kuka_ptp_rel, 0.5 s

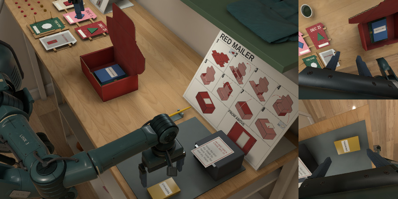R joints 125 87 -119 84 -88 95 -88, 383 -573 75, 1 1 -100, -100 8 -1, 110. L joints 121 38 -98 89 -69 98 -162, 483 187 228, 8 -1 -100, -55 -84 -4, 50. Torso joints 266. Base. Camera 16 -1075 965, 39 61 -68, 84 -54 0

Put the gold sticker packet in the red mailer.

R: PTP_REL {A1 -0.52, A2 0.11, A3 -0.02, A4 -0.86, A5 -0.32, A6 -0.62, A7 -1.07}
